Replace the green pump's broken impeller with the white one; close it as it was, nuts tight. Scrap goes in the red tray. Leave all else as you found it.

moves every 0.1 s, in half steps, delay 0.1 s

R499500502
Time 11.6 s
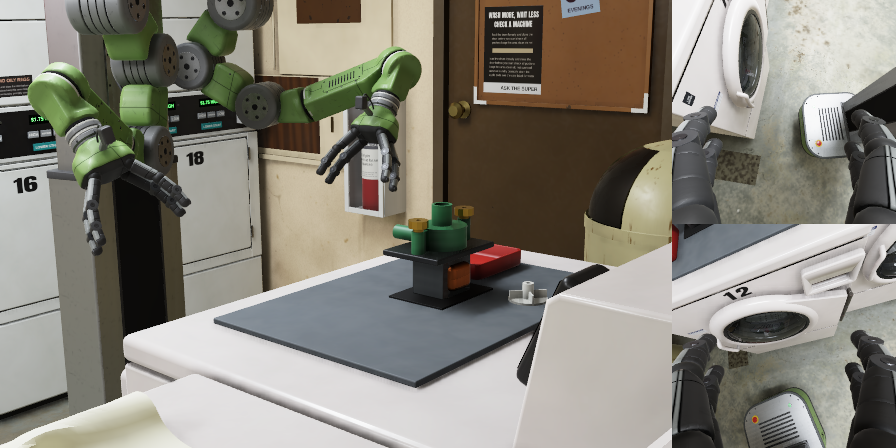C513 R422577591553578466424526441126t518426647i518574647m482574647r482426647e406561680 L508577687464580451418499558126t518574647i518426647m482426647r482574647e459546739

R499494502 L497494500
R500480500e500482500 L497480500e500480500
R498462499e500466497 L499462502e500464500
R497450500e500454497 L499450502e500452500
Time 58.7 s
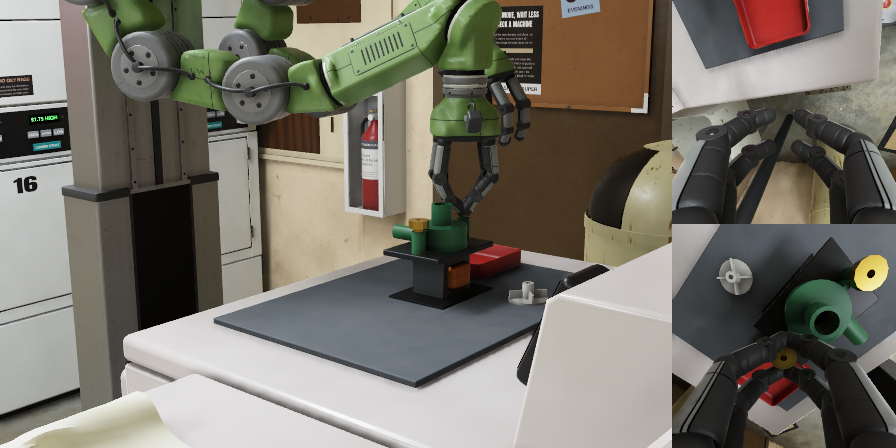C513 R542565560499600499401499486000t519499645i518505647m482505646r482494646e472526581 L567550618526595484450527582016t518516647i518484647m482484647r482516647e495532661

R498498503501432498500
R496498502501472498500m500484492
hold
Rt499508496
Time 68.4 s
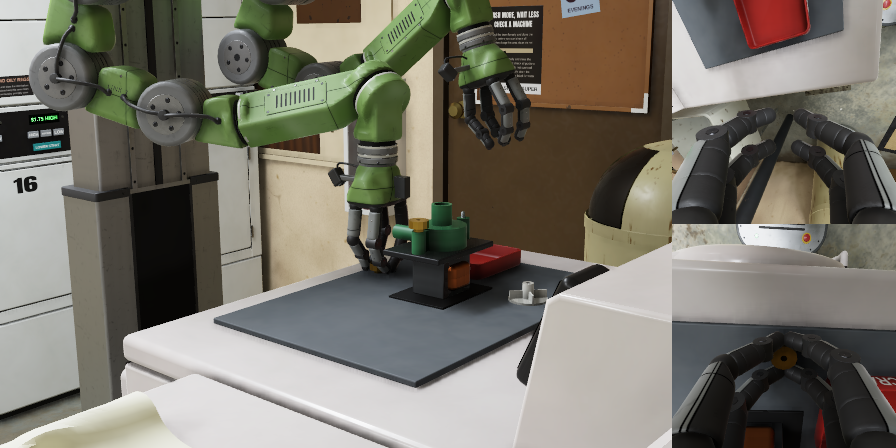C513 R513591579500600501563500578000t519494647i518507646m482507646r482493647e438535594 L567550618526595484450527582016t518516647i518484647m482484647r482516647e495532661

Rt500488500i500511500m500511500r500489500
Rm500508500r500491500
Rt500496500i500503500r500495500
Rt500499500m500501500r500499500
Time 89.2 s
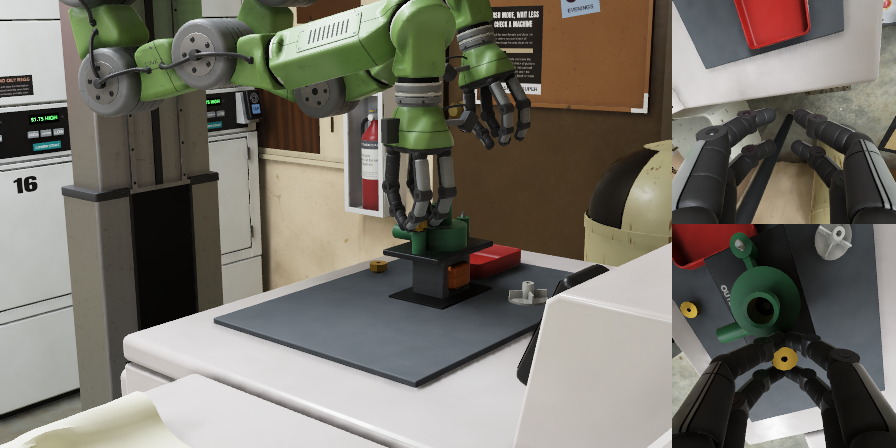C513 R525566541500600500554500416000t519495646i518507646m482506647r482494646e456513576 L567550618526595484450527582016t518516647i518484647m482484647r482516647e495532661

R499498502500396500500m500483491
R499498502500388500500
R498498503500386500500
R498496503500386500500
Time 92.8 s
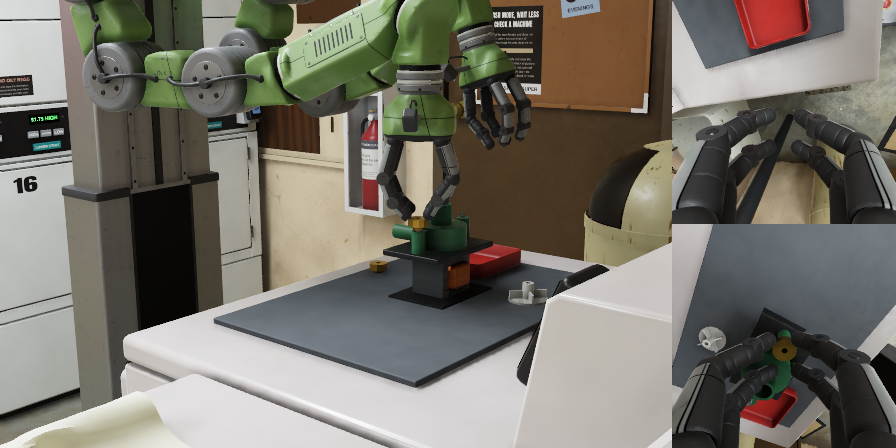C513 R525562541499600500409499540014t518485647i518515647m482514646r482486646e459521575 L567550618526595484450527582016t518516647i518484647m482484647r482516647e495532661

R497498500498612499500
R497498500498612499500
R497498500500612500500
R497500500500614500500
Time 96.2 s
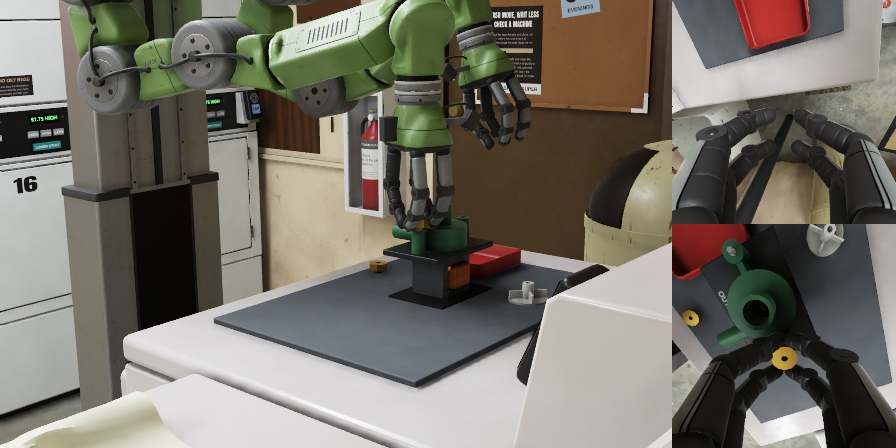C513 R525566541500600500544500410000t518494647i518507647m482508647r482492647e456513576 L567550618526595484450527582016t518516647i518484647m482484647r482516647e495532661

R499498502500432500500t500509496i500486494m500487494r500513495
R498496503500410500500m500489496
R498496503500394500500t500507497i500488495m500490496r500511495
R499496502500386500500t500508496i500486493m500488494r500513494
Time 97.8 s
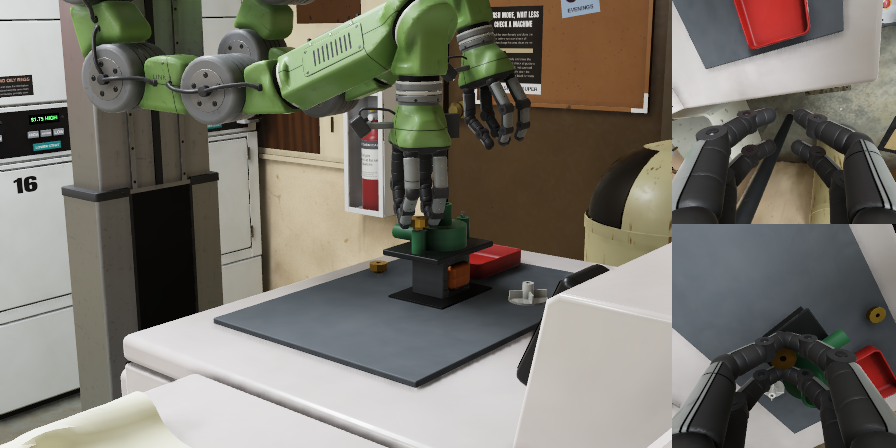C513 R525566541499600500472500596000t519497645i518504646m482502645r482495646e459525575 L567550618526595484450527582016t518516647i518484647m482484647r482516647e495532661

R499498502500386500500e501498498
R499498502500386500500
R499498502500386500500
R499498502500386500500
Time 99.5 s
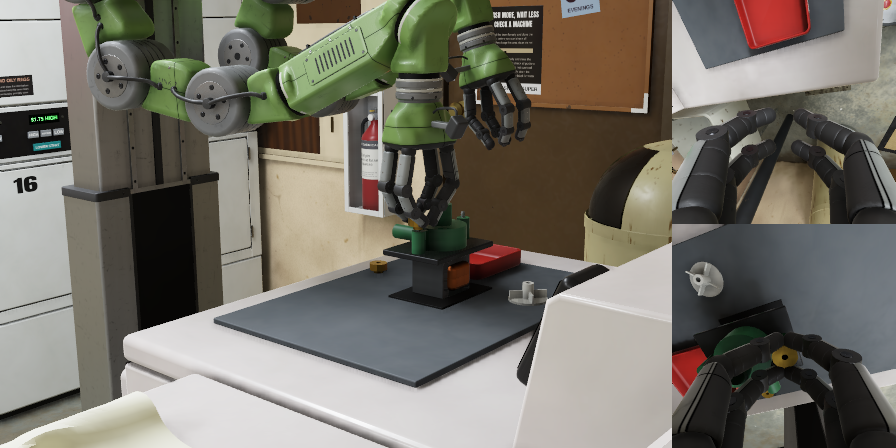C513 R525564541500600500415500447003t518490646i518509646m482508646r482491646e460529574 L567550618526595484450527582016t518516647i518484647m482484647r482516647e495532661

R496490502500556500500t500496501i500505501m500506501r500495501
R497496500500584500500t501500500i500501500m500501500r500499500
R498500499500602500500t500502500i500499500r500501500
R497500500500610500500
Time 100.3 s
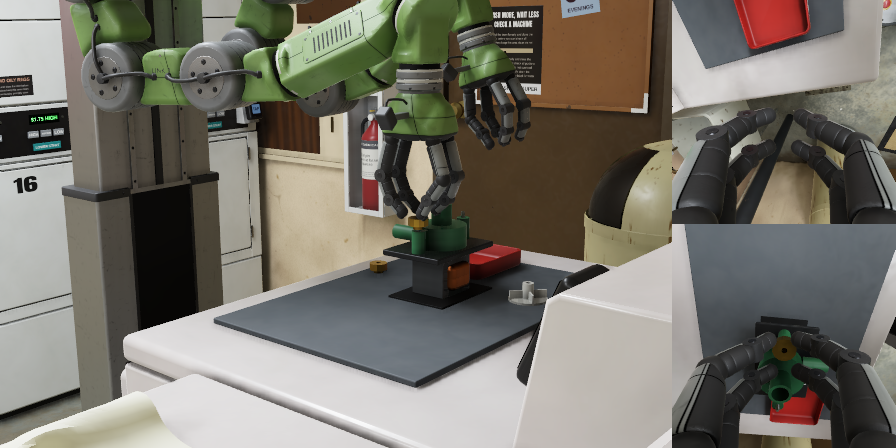C513 R525562541500600500424500566014t518486646i518515647m482515646r482485646e458520575 L567550618526595484450527582016t518516647i518484647m482484647r482516647e495532661

R497498500500612500500
R497500500500614500500
R497500500500612500500
R497498500500612500500
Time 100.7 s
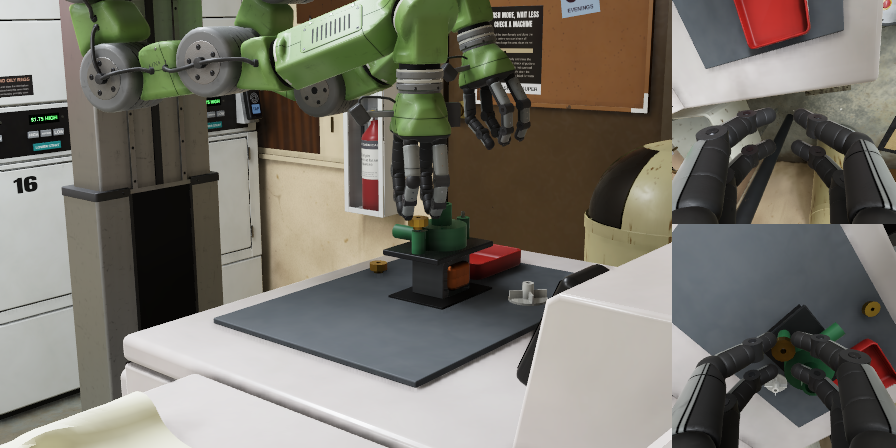C513 R525562541499600500496500600014t518486646i518515647m482515646r482485646e457515575 L567550618526595484450527582016t518516647i518484647m482484647r482516647e495532661

R497498500500612500500
R496498502500614500500e500492500
R498498503500614500500e501504498
R497498500500612500500e501504498
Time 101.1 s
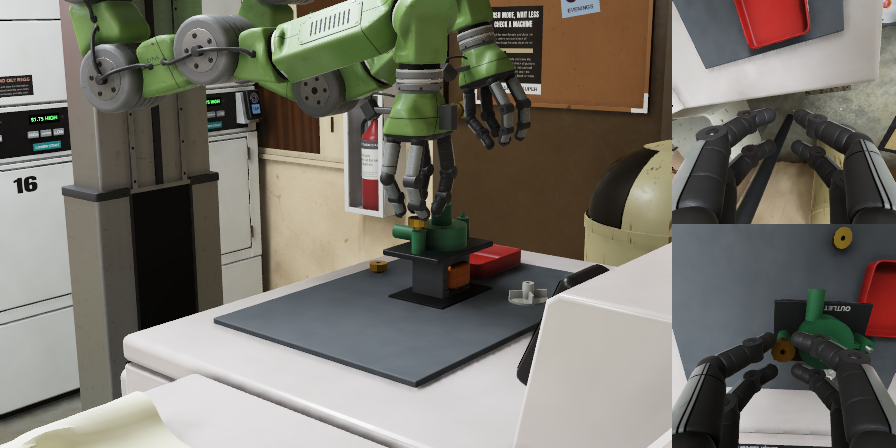C513 R525562541499600500570500572014t518486646i518515647m482515646r482485646e457511576 L567550618526595484450527582016t518516647i518484647m482484647r482516647e495532661

R498498499498612499500e501500498
R497500500500614500500e500502500
R498500503500612500500
R497498500500612500500e501500498 Le501498498
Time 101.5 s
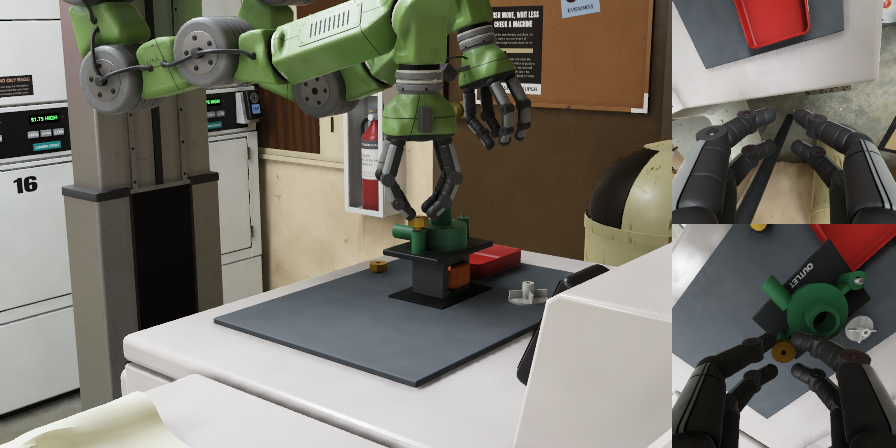C513 R525562541500600500600500499014t518486646i518515647m482515646r482485646e457512576 L567550618526595484450527582016t518516647i518484647m482484647r482516647e495532661

R497498500498614499500e501502498
R497504500500614500500e500506500
R499508502501610498500e500504500
R497514500500592500500e500514500 Le501498498
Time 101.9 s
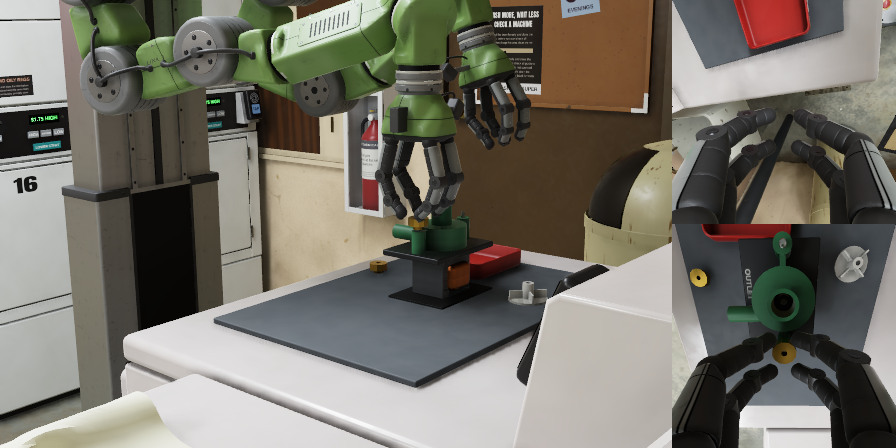C513 R525563541500600500568500427014t518486646i518515647m482515646r482485646e457512576 L567550618526595484450527582016t518516647i518484647m482484647r482516647e495532661

R497516500498570499500
R497510500500538500500
R497504500500514500500
hold
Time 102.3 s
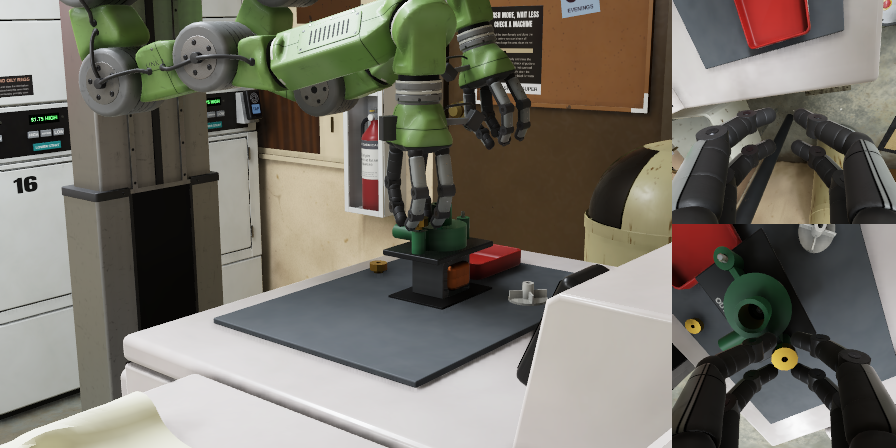C513 R525566541500600500532500405014t518486646i518515647m482515646r482485646e456514576 L567550618526595484450527582016t518516647i518484647m482484647r482516647e494532661

hold
Rt500503500i500497500m500498500r500503500
R496498502500498500500t500505500i500495500m500495500r500505500
R496498502500496500500
R499498502500494500500t500505500i500495500m500495500r500505500
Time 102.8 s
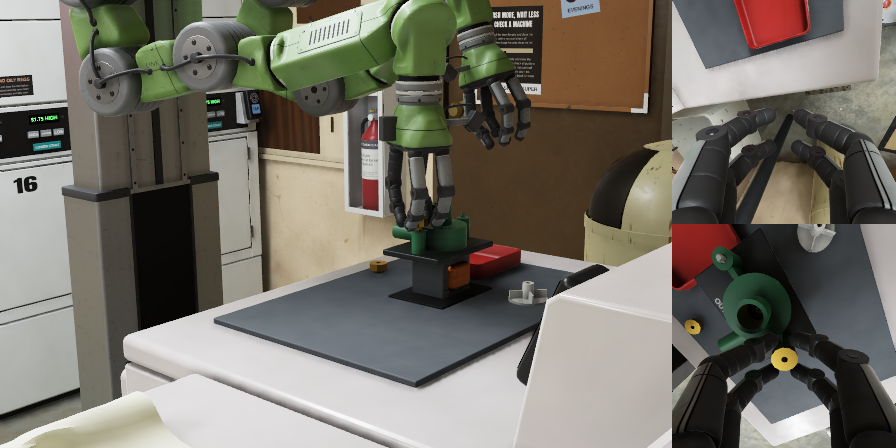C513 R525566541500600500532500405009t518488646i518513647m482513646r482487647e456514576 L567550618526595484450527582016t518516647i518484647m482484647r482516647e494532661

R499498502500492500500t500505500i500495500m500495500r500505500
R497498500500488500500t500505500i500495500m500495500r500505500
R497498500501482498500i500495500m500494500r500500499
R499500502501472498500t500503498i500494497m500494497r500506497
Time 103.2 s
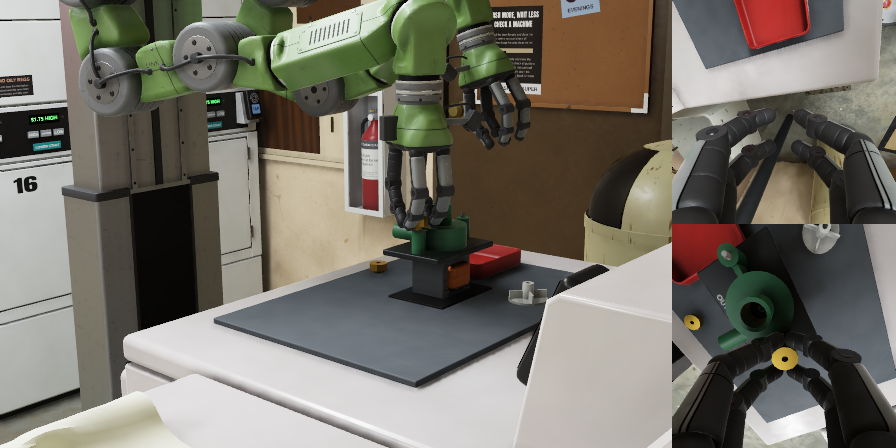C513 R525566541500600500538500407000t518494647i518508647m482509647r482491647e456514576 L567550618526595484450527582016t518516647i518484647m482484647r482516647e494532661

R499500502500454500500t500506496i500489494m500489494r500512494
R499500502498432499500t500510496i500485493m500486493r500516494
R498498503498410499500t500510496i500484493m500486494r500515494
R498498503500394500500t500511496i500484493m500485493r500516493
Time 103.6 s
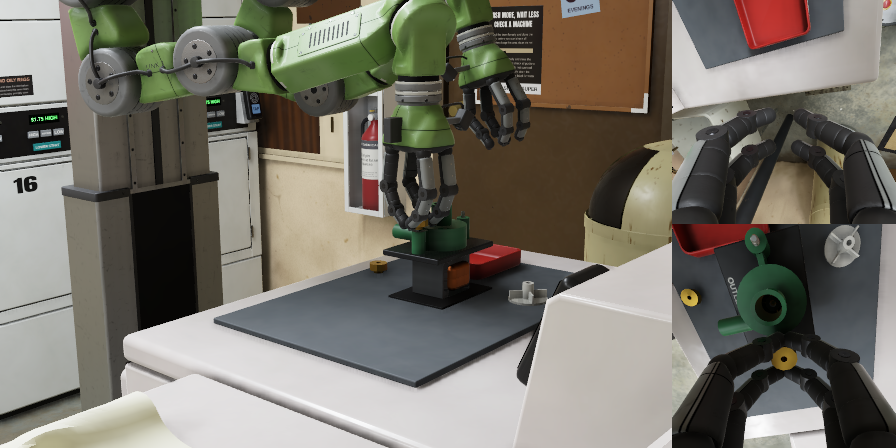C513 R525566541500600500565500424000t519495646i518506646m482506646r482494646e456515576 L567550618526595484450527582016t518516647i518484647m482484647r482516647e494532661

R499498502500388500500t500508496i500487493m500486493r500514493
R499498502500386500500t499509495i500485492m500484492r500516492
R498498503500386500500t499509495i500484492m500483492r500517492
R498498503500386500500
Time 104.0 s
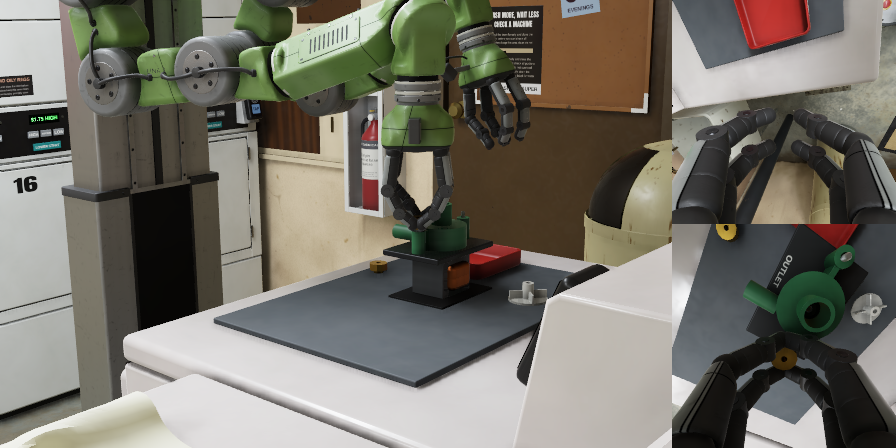C513 R525566541500600500600500492000t519497646i518505646m482506646r482495646e457519575 L567550618526595484450527582016t518516647i518484647m482484647r482516647e494532661

R499498502500388500500
R498498503500386500500
R498498503500386500500
R499498502500386500500
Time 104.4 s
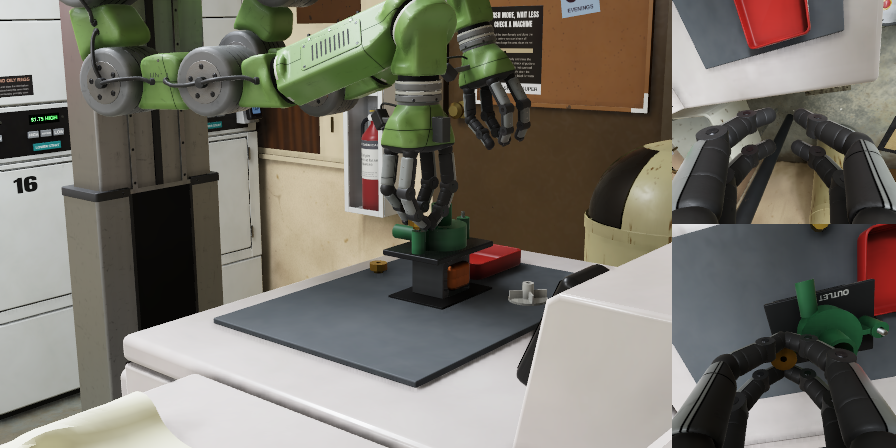C513 R525566541500600500574500567000t519498645i518504646m482505646r482494646e458522575 L567550618526595484450527582016t518516647i518484647m482484647r482516647e494532661

R499498502500386500500e506504499
R499498502500386500500
R499498502500386500500e503500500
R499498502500386500500e502498501
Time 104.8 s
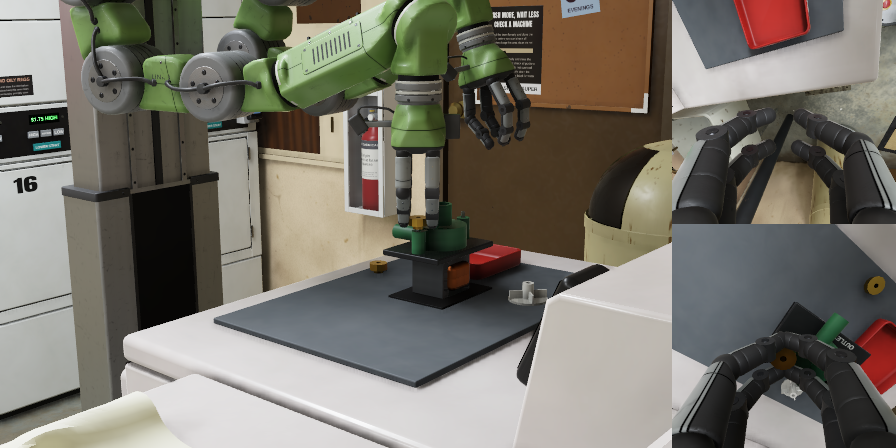C513 R525566541500600500502500600000t519498645i518504646m482505646r482494646e459524575 L566550618526595484450527582016t518516647i518484647m482484647r482516647e494531661

R499498502500388500500e500496500
R499498502500388500500
R499498502500386500500e503504500
R498498503498386499500e500498500 Le505506496
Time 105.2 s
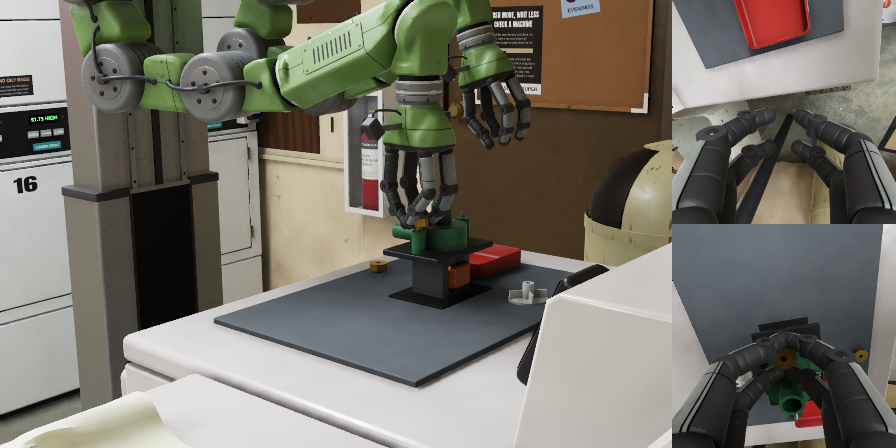C513 R525566541499600500429499570000t519498645i518504646m482505646r482494646e459524575 L567550618526595484450527582016t518516647i518484647m482484647r482516647e494531662

R498498503498386499500
R499498504500386500500
R499498504500386500500
R498498503500394500500
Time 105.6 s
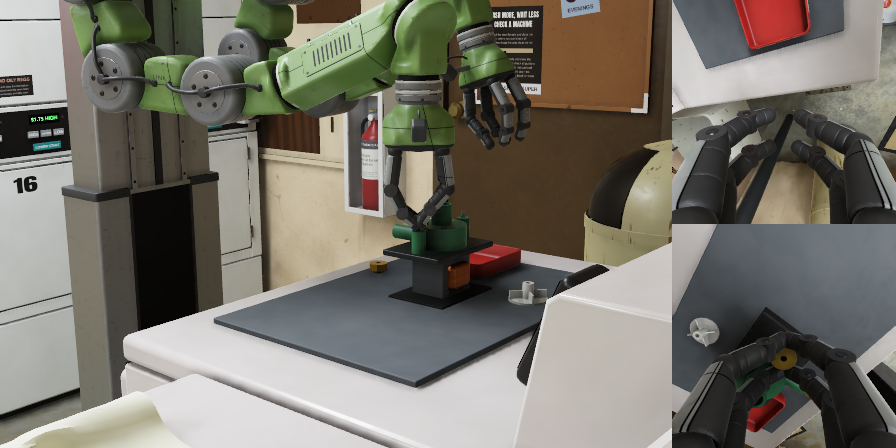C513 R525566541500600499400500495000t519498645i518504646m482505646r482494646e459526575 L567550618526595484450527582016t518516647i518484647m482484647r482516647e495532661

R498498503500432500500
R498498503500472500500
hold
hold
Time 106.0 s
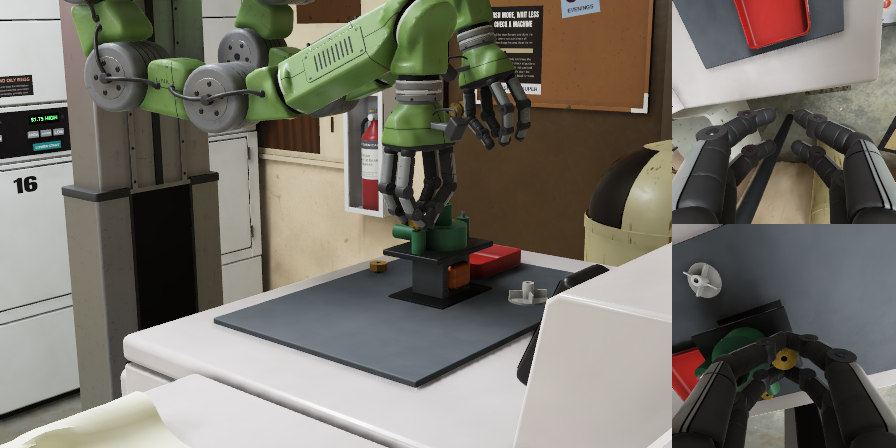C513 R525566541500600499415499447000t519498645i518505646m482506647r482495646e459528575 L567550618526595484450527582016t518516647i518484647m482484647r482516647e495532661

R498496503m500484492r500516492
R498492503t499503497i500490494m500490494r500511494
R498484503t500494500i500501498m500500498r500500498
R498478503500506500500t500488502i500509500m500508500r500492500
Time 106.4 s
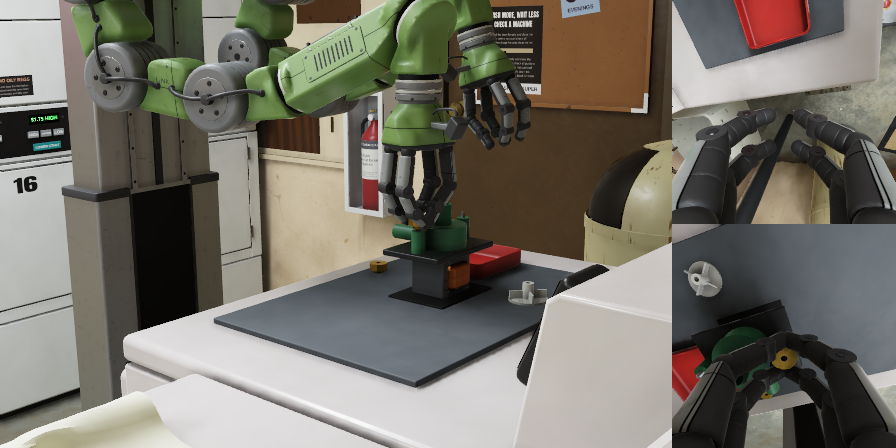C513 R525565541500600500415499447000t519497644i518504645m482506646r482494646e459527575 L567550618526595484450527582016t518516647i518484647m482484647r482516647e495532661

R499476502500530500500t499488502i500511501m500508500r500491500
R496486502500558500500i500510501m500508501r500492501
R497496500500588500500i500504501m500504501r500496501
R498500499500608500500
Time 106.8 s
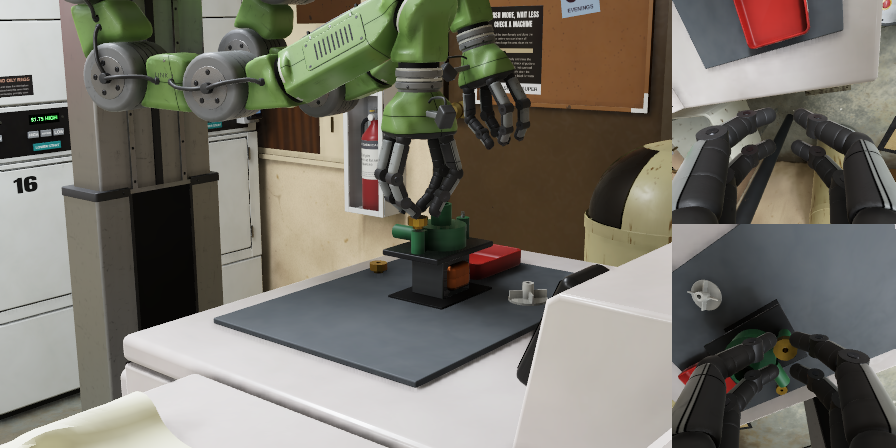C513 R525562542500600500404500472014t518485646i518515646m482514646r482486646e459524575 L567550618526595484450527582016t518516647i518484647m482484647r482516647e495532661

R498500499500618500500
R497500500500620500500t500501500m500499500
R496498502500620500500
R496498502498620499500
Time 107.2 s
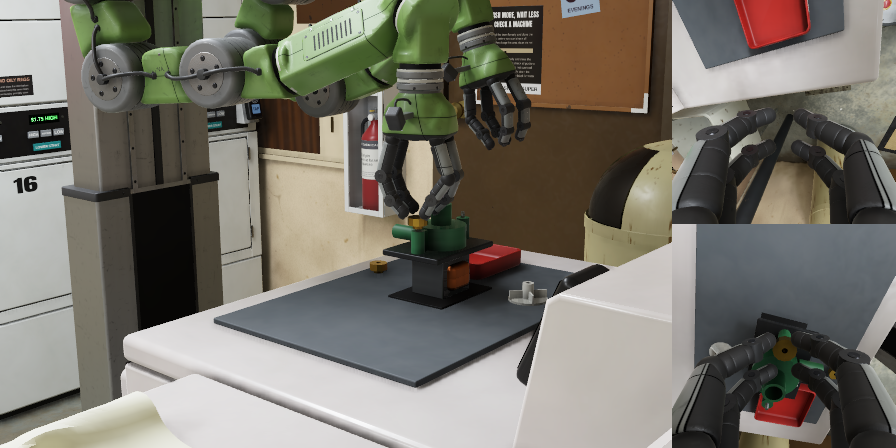C513 R525562541499600500416499554014t518485646i518515647m482515647r482485647e458519575 L567550618526595484450527582016t518516647i518484647m482484647r482516647e495532661

R497498500498620499500
R497500500500620500500
R497498500500620500500e501482498
R497498500500620500500
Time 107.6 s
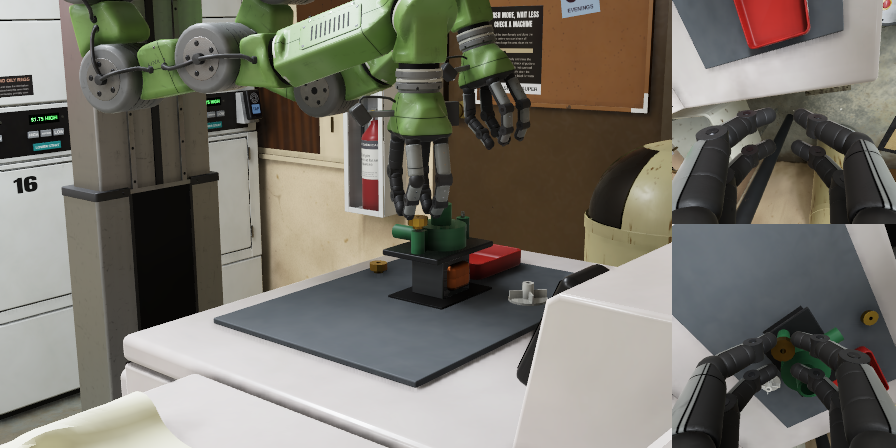C513 R525562541499600500486500599013t518486646i518515647m482514647r482485647e457514576 L567550618526595484450527582016t518516647i518484647m482484647r482516647e495532661

R499498502501622498500e500492500
R497498500500622500500
R497500500500620500500e501496498
R497498500500620500500e501502498
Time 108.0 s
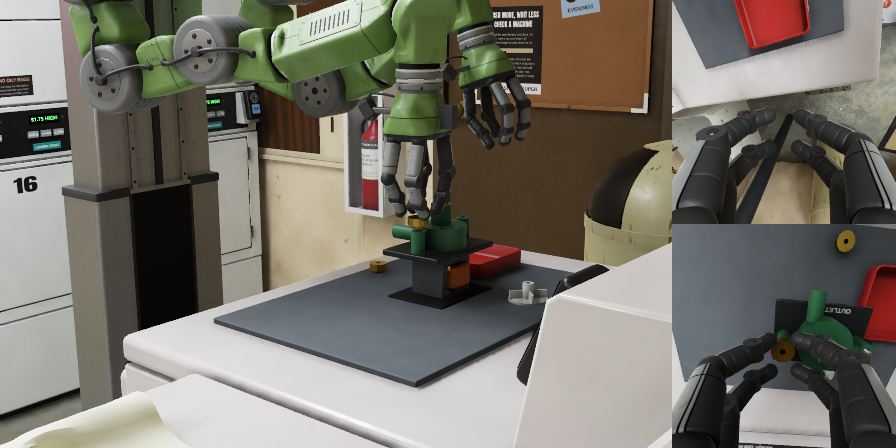C513 R525562541499600500567500574013t518486646i518515647m482514647r482485647e457511576 L567550618526595484450527582016t518516647i518484647m482484647r482516647e495532661

R497500500500622500500e501506498
R497498500500622500500e501500498
R499504502500620500500e500502500
R497508500500616500500e500502500
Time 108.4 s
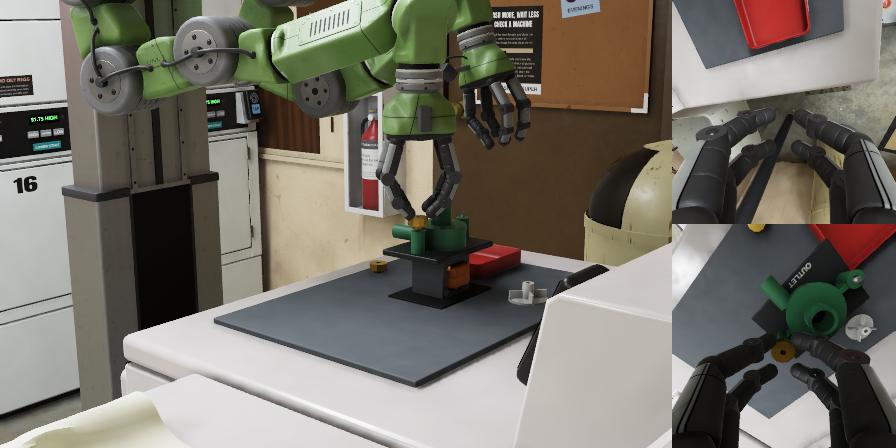C513 R525562541500600500600500497013t518486646i518515647m482514647r482485647e457512576 L567550618526595484450527582016t518516647i518484647m482484647r482516647e495532661

R496514502500596500500e500508500
R497516500498572499500
R497512500498540499500
hold
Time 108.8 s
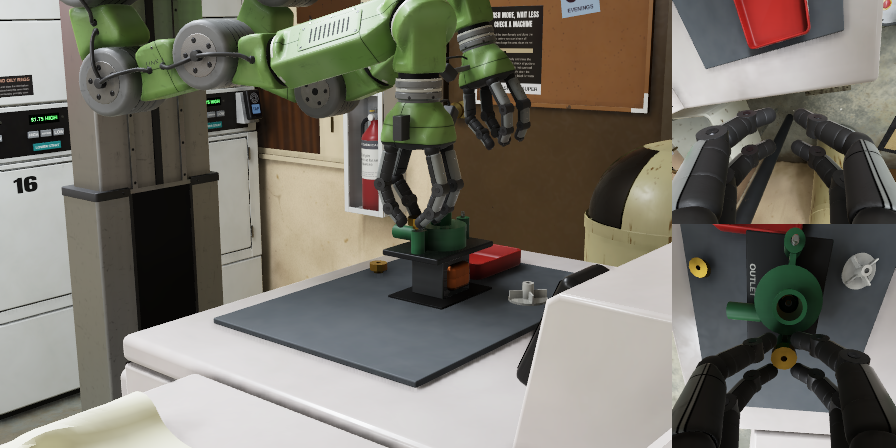C513 R525565541500600500579500438013t518486646i518515647m482514647r482485647e456513576 L567550618526595484450527582016t518516647i518484647m482484647r482516647e495532661

hold
Rt500502500i500497500m500497500r500503500
R496498502501498498500t500505500i500494500m500494500r500505500
R496498502500496500500r500506500
R497500500500494500500t500505500i500494500m500494500r500506500
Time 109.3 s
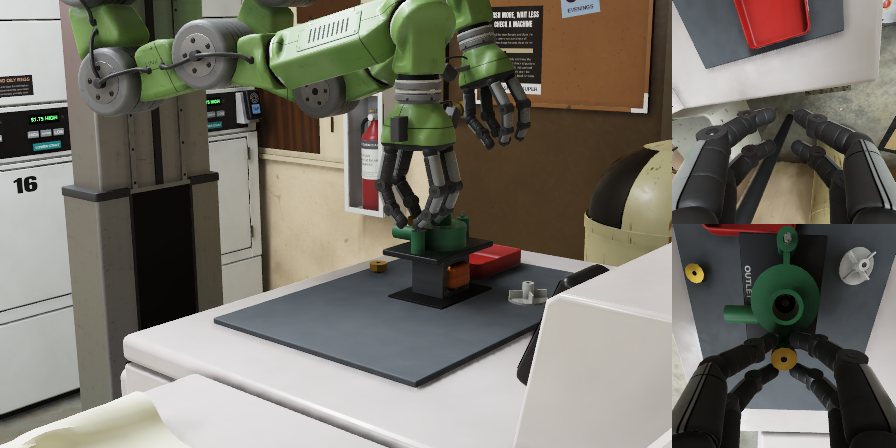C513 R525565541500600500578500437009t518488646i518513647m482512647r482487647e456513576 L567550618526595484450527582016t518516647i518484647m482484647r482516647e495532661

R497500500500492500500t500505500i500494499m500493499r500506499
R496498502500488500500r500501499
R498498503500482500500t500501499i500496498m500495498r500505498
R499498502500472500500t500503498i500493497m500492496r500508497
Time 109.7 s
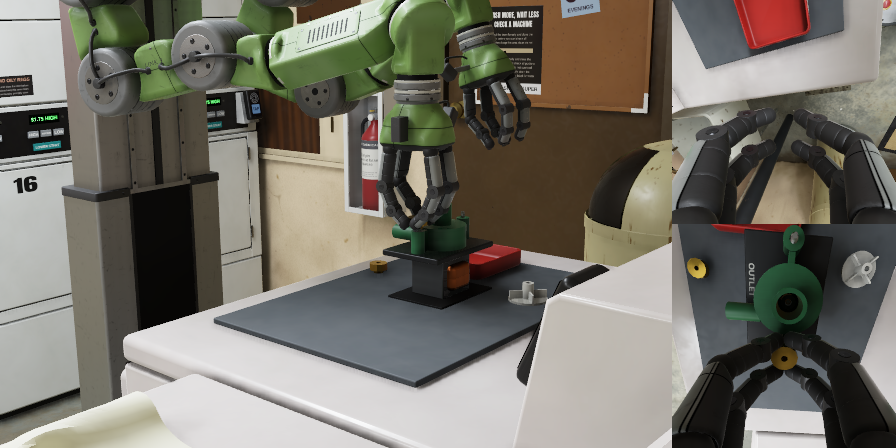C513 R524565541500600500581500442000t518493647i518508647m482508648r482491647e456513576 L567550618526595484450527582016t518516647i518484647m482484647r482516647e495532661

R499498502500454500500t500505498i500491497m500491496r500510497
R498498503500434500500i500492497
R498498503500416500500
R498498503500404500500
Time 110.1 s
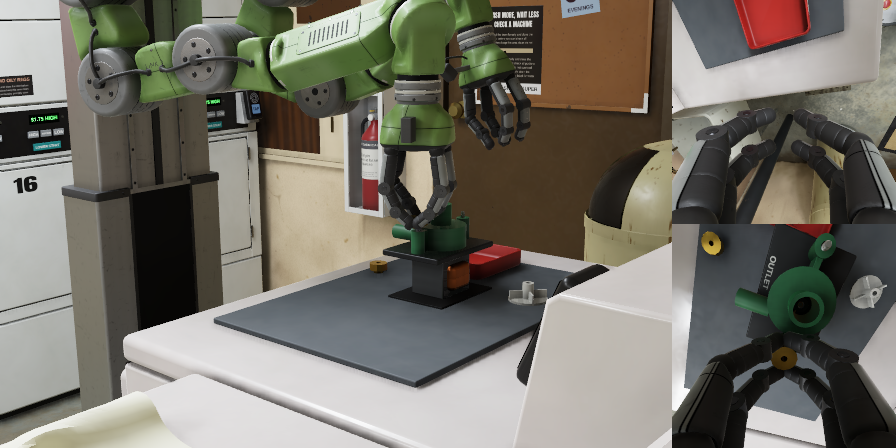C513 R524566541500600500595500470000t518494646i518506647m482505646r482495646e456515576 L567550618526595484450527582016t518516647i518484647m482484647r482516647e495532661

R498498503500398500500
R498498503500398500500
R498498503500398500500i500492497
R498498503500398500500
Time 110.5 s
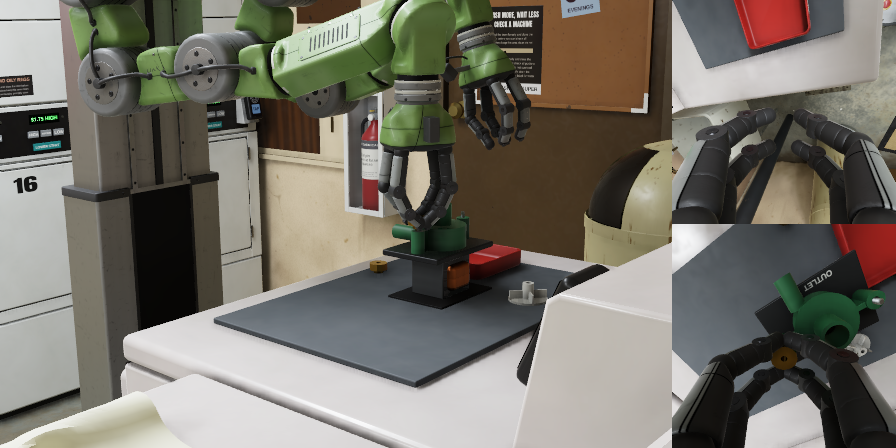C513 R525566541500600500592500539000t518494646i518506647m482504646r482495646e457518576 L567550618526595484450527582016t518516647i518484647m482484647r482516647e495532661

R498496503500398500500
R498498503500398500500
R498498503500398500500
R496498502500400500500m500494498
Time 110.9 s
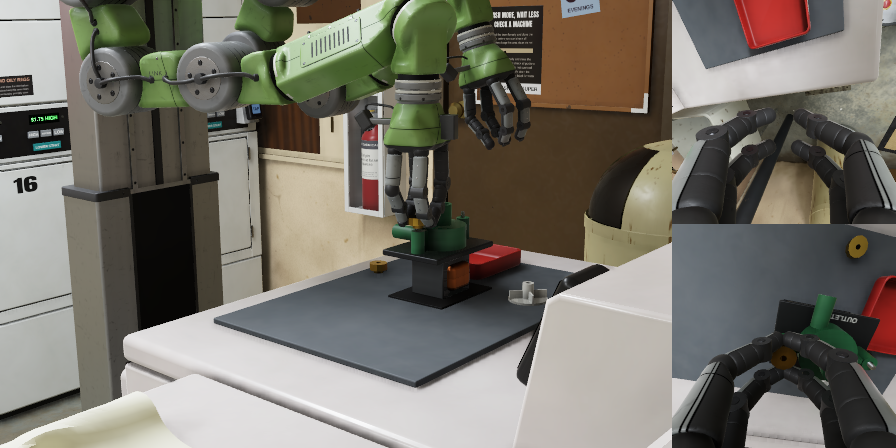C513 R525565541500600500542500591000t519494647i518505646m482503646r482496646e457521575 L567550618526595484450527582016t518516647i518484647m482484647r482516647e495532661

R497498500500400500500t500504498
R497498500500398500500e503504500
R497498500500398500500
R497498500500398500500
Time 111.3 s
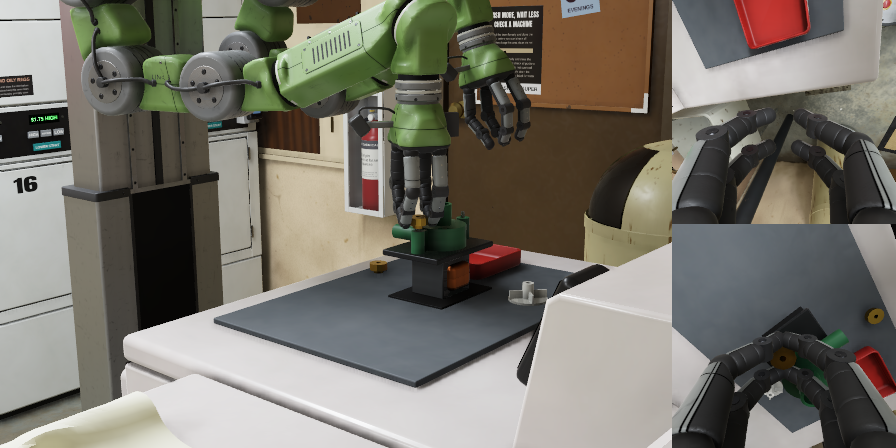C513 R525565541500600500471500596000t519495646i518504646m482503646r482496646e458523575 L567550618526595484450527582016t518516647i518484647m482484647r482516647e495532661

R497498500500400500500e504504498
R497496500498402499500e501496498
R497496500498424499500
R498498503500446500500
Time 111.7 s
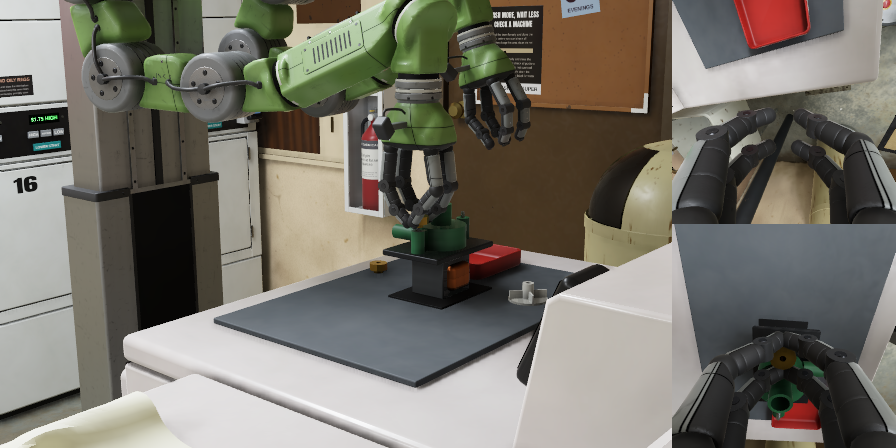C513 R524565541499600500415500553000t519495646i518504646m482503646r482496646e458524575 L567550618526595484450527582016t518516647i518484647m482484647r482516647e495532661

R499494502500458500500
R499488502500462500500i500495498m500496498r500505498
R497482500500464500500t499502499i500496498m500497498
R497478500500468500500
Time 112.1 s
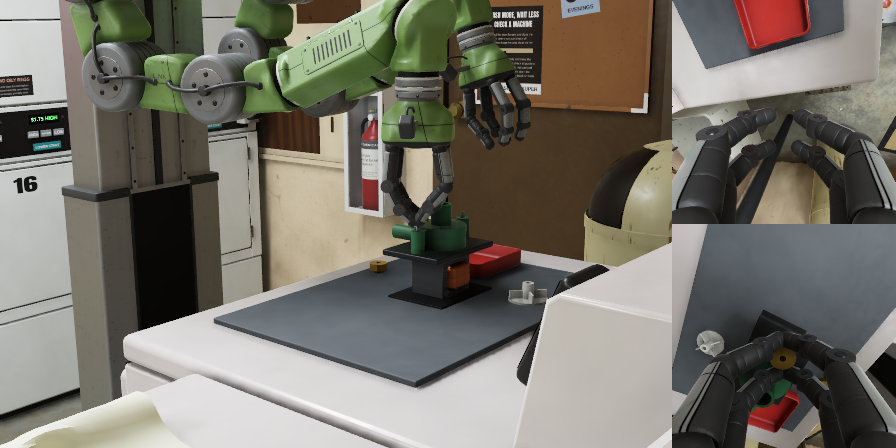C513 R525564541500600500402500521000t519495646i518504646m482502646r482496646e459524575 L567550618526595484450527582016t518516647i518484647m482484647r482516647e495532661

R497476500500476500500
R496478502500484500500
R497486500500492500500
Re494482501
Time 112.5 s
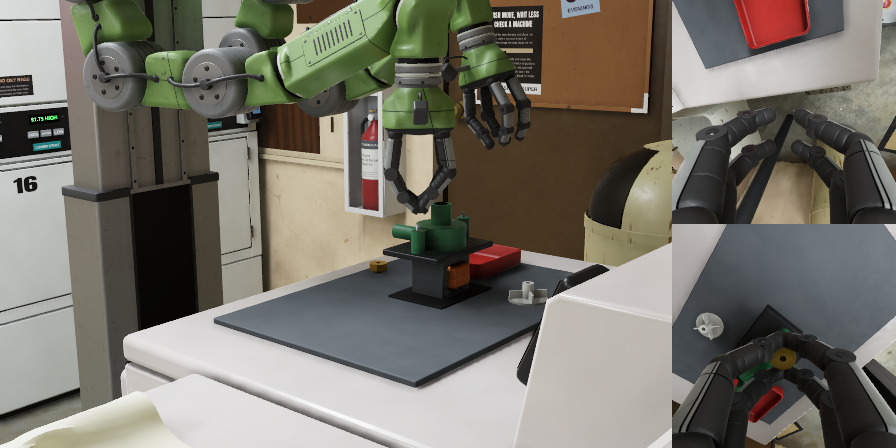C513 R525560541500600499400500502000t519495646i518504646m482503646r482496646e459522575 L567550618526595484450527582016t518516647i518484647m482484647r482516647e495532661

R497498500
hold
Re498494499 Le501502498
hold
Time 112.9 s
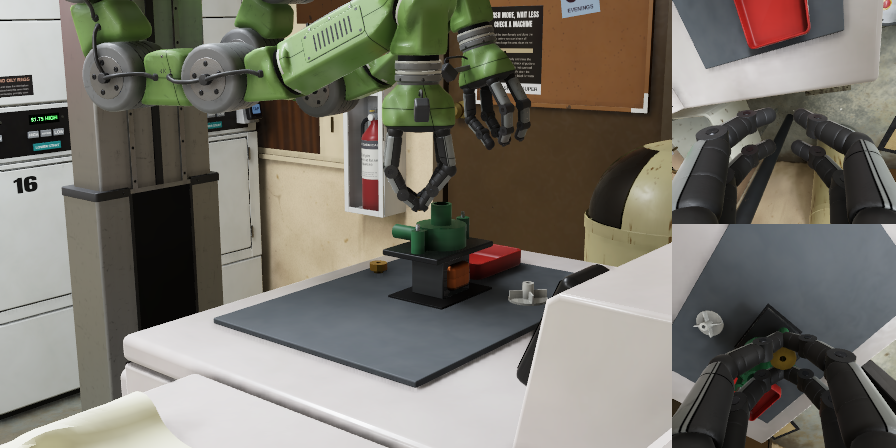C513 R524560541499600499400499501000t519495646i518504646m482503646r482496646e459521575 L567550618526595484450527582016t518516647i518484647m482484647r482516647e495532661

hold
R479506515500510500500
R459512532500520500500
R440524548500532500500
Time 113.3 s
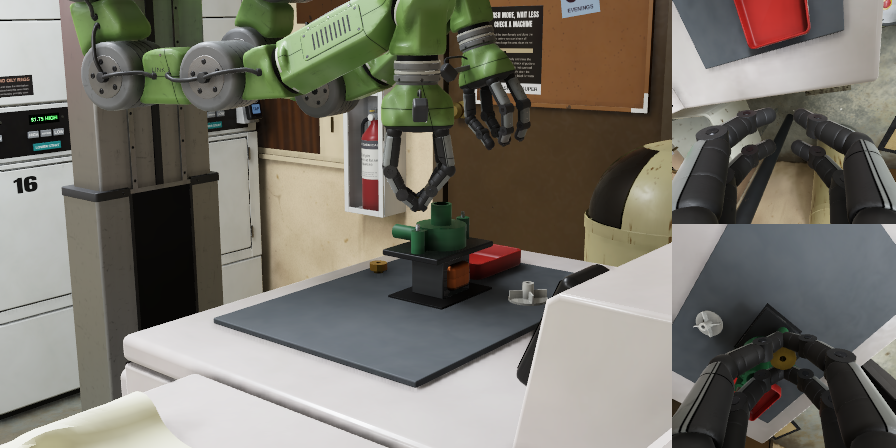C513 R523560542499600499400499504000t519495646i518504646m482503646r482496646e457521576 L567550618526595484450527582016t518516647i518484647m482484647r482516647e495532661

R429534554500540500500
R425548557500544500500
R429560554500544500500
R442574547502544501500i500497499m500497499r500504499
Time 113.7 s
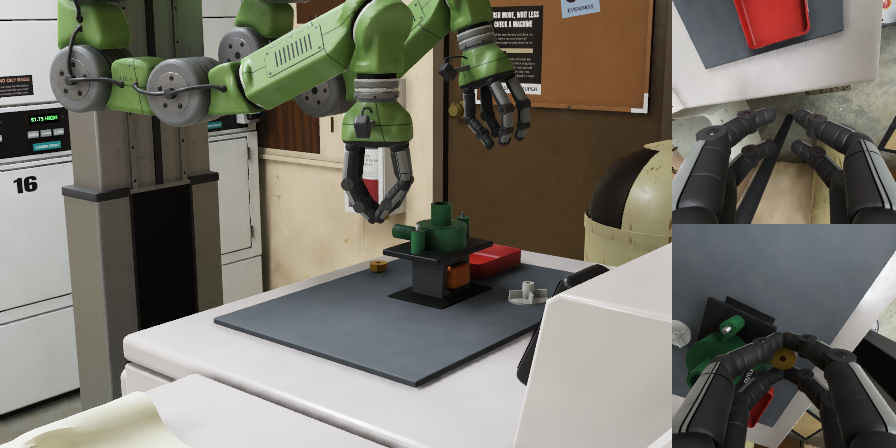C513 R510567553500600499404500529000t519495646i518504646m482503646r482496646e443527584 L567550618526595484450527582016t518516647i518484647m482484647r482516647e495532661

R453584538502544501500
R469580522502536501500
R483570513502524501500
R491552506500512500500
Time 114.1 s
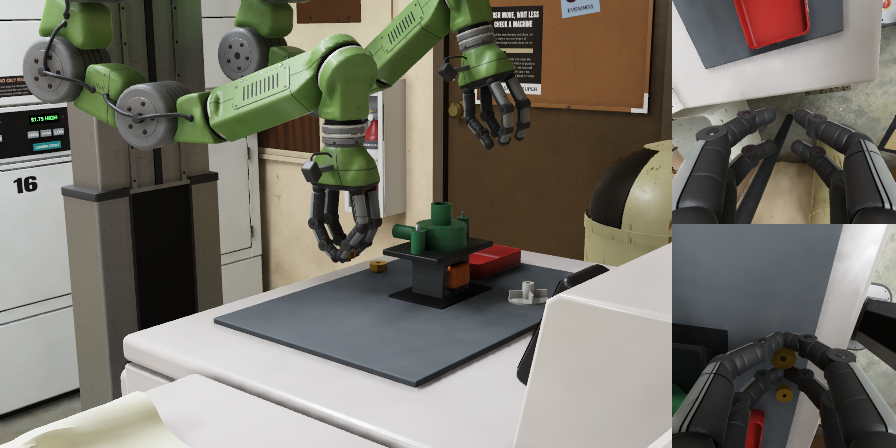C513 R500583561500600499417500556000t519495646i518504646m482504646r482496647e431536590 L567550618526595484450527582016t518516647i518484647m482484647r482516647e495532661

R495536504500504500500
R499516502
hold
hold
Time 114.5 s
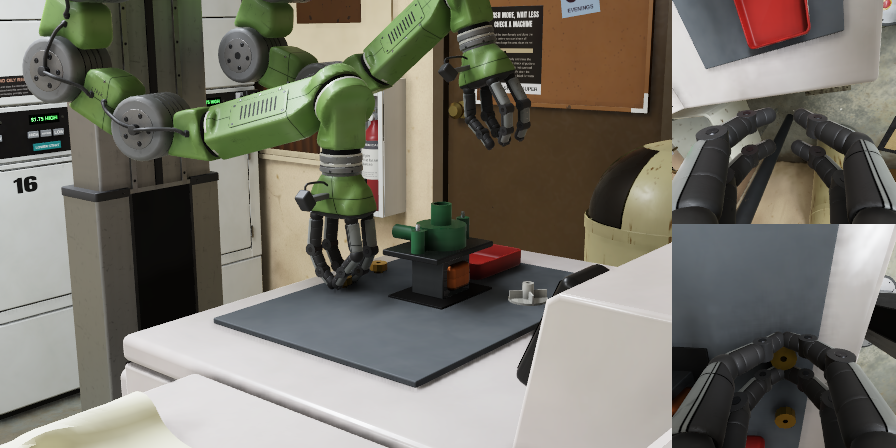C513 R500591561499600500421500561000t519495646i518504646m482504646r482496646e430539591 L567550618526595484450527582016t518516647i518484647m482484647r482516647e495532661

hold
Rt500499500i500501500
R497502500m500498499r500502499
Ri500502500
Rt500499499i500503501
